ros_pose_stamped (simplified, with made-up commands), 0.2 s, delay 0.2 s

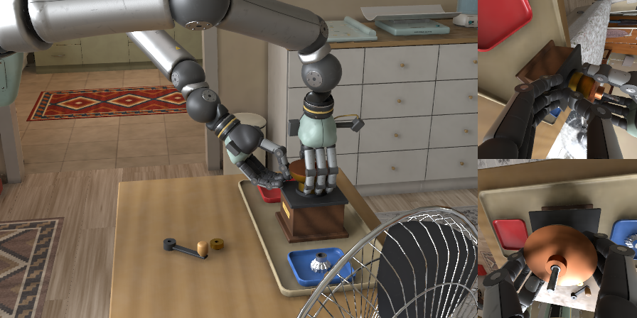R 662 -328 126, 5 17 -98, -26 -95 -18, 86, tips 0 -55 146, 23 47 147, 0 49 147, -23 46 147. L 622 -269 101, 50 -62 -61, 38 -48 80, 0, tips 0 16 144, 23 -1 145, 0 2 140, -23 -1 145. Base. Camera -12 -1372 663, 40 83 -38, 90 -44 -1
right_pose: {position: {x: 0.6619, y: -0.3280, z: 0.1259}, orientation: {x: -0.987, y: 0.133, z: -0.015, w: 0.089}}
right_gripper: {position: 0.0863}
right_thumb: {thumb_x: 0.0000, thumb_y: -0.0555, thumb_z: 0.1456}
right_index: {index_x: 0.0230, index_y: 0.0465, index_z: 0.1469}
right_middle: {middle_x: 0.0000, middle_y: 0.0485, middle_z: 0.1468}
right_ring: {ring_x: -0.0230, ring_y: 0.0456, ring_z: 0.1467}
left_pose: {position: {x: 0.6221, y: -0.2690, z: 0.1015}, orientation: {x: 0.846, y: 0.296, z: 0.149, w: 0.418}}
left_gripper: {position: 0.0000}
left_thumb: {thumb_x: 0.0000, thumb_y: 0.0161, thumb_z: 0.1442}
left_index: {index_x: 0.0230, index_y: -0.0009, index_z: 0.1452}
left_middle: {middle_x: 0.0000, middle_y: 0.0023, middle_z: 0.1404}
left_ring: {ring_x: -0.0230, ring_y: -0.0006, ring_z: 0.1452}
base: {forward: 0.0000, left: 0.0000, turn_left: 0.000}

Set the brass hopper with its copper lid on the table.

right_pose: {position: {x: 0.6628, y: -0.3280, z: 0.1253}, orientation: {x: -0.987, y: 0.133, z: -0.015, w: 0.089}}
right_gripper: {position: 0.0577}
right_thumb: {thumb_x: 0.0000, thumb_y: -0.0321, thumb_z: 0.1440}
right_index: {index_x: 0.0230, index_y: 0.0342, index_z: 0.1459}
right_middle: {middle_x: 0.0000, middle_y: 0.0351, middle_z: 0.1459}
right_ring: {ring_x: -0.0230, ring_y: 0.0321, ring_z: 0.1457}
left_pose: {position: {x: 0.6217, y: -0.2689, z: 0.0933}, orientation: {x: 0.847, y: 0.295, z: 0.147, w: 0.416}}
left_gripper: {position: 0.0058}
left_thumb: {thumb_x: 0.0000, thumb_y: 0.0133, thumb_z: 0.1434}
left_index: {index_x: 0.0230, index_y: -0.0033, index_z: 0.1465}
left_middle: {middle_x: 0.0000, middle_y: -0.0109, middle_z: 0.1463}
left_ring: {ring_x: -0.0230, ring_y: -0.0033, ring_z: 0.1465}
base: {forward: 0.0001, left: 0.0001, turn_left: 0.000}
